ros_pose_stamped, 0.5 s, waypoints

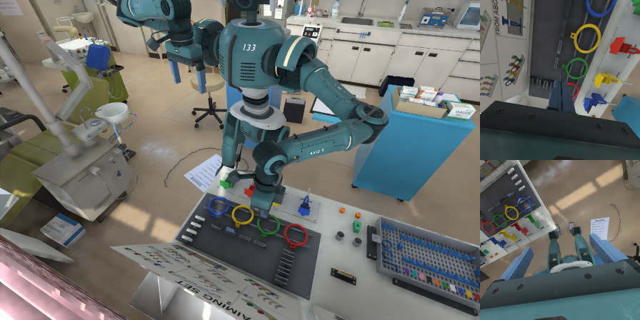R 352 -4 1228, 0 0 -100, 0 -100 0, 110. L 465 384 998, 0 3 -100, -97 -26 -1, 0. Base. Camera 780 549 1533, -57 -46 -69, -63 78 0
right_pose: {position: {x: 0.3523, y: -0.0044, z: 1.2279}, orientation: {x: -1.000, y: 0.000, z: 0.000, w: 0.000}}
right_gripper: {position: 0.1100}
left_pose: {position: {x: 0.4648, y: 0.3837, z: 0.9984}, orientation: {x: -0.793, y: 0.608, z: 0.008, w: 0.012}}
left_gripper: {position: 0.0004}
base: {forward: 0.0000, left: 0.0000, turn_left: 0.000}

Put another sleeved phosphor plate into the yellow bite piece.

right_pose: {position: {x: 0.3523, y: -0.0043, z: 1.2280}, orientation: {x: -1.000, y: 0.000, z: 0.000, w: 0.000}}
left_pose: {position: {x: 0.4010, y: 0.3668, z: 1.0554}, orientation: {x: -0.793, y: 0.608, z: 0.030, w: 0.025}}
base: {forward: 0.0001, left: 0.0001, turn_left: 0.000}
